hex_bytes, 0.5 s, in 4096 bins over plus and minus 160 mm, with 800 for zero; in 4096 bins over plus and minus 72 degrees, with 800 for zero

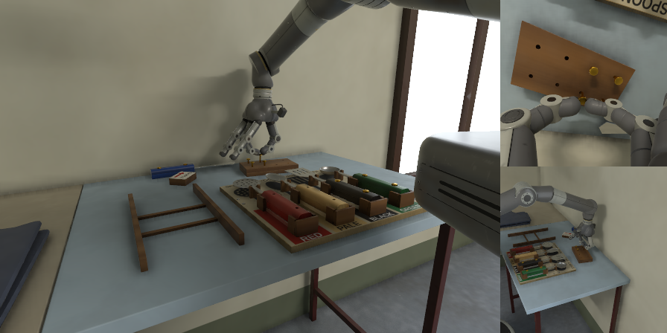R 26 196 888, -6 100 -5, -81 -8 -58, 5, tips 0 -16 158, 30 119 162, 0 12 160, -30 117 163. Camera 248, -1 26 97, 100 2 0

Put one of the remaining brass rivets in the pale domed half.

B5294D6BA800800800FFF8008008008007F380B8008008008007AC83F
